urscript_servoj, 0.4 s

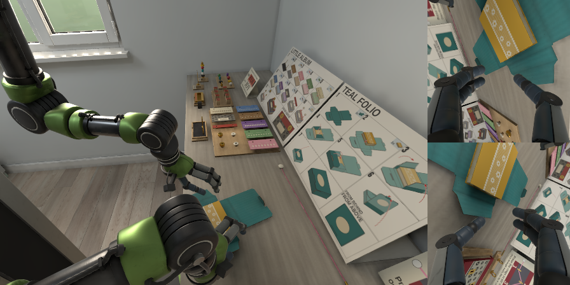R joints -8 -25 118 -3 -86 -28, 396 -143 863, 61 36 -71, 53 48 70, 47, tips 0 -32 145, 12 32 146, -12 33 147. L joints -35 -19 113 -6 -90 0, 394 28 860, 62 -34 -71, -55 46 -70, 49, tips 0 35 146, 12 -31 146, -12 -31 146. Torso joints 703. Base. Camera 295 -342 1346, 24 74 -63, 94 -33 -3
servoj([-0.1429, -0.4353, 2.0604, -0.0503, -1.5054, -0.4906]) # right
rq_move(160) # right
set_thumb([0.000, -0.032, 0.145]) # right
set_index([0.012, 0.032, 0.146]) # right
set_middle([-0.012, 0.033, 0.147]) # right
servoj([-0.6087, -0.3229, 1.9740, -0.0980, -1.5699, -0.0004]) # left
rq_move(156) # left
set_thumb([0.000, 0.035, 0.146]) # left
set_index([0.012, -0.031, 0.146]) # left
set_middle([-0.012, -0.031, 0.146]) # left
set_torso([0.703])
set_base([0.000, 0.000, 0.0000])

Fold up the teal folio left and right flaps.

servoj([-0.2273, -0.4273, 2.0578, -0.0485, -1.5117, -0.4033]) # right
rq_move(165) # right
set_thumb([0.000, -0.030, 0.146]) # right
servoj([-0.6623, -0.2916, 1.9537, -0.0924, -1.5789, 0.0587]) # left
rq_move(159) # left
set_thumb([0.000, 0.033, 0.145]) # left
set_index([0.012, -0.032, 0.146]) # left
set_middle([-0.012, -0.032, 0.146]) # left
